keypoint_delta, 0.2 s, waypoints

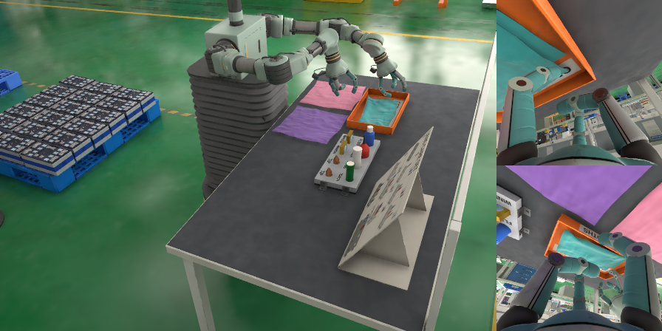R 326 865 1683, 28 95 -14, 47 0 88, 54, tips 0 23 114, 35 21 147, -36 21 147. L 592 932 1814, 46 85 -25, 47 0 88, 56, tips 0 -26 111, 36 -20 147, -35 -20 146. Base. Camera 990, -5 58 81, 100 9 0

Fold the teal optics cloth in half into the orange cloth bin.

R500500500498500496502500504t500500502i500500500m500500500 L500509512500499500500499500t500500499i500500500m500500500 B500500500
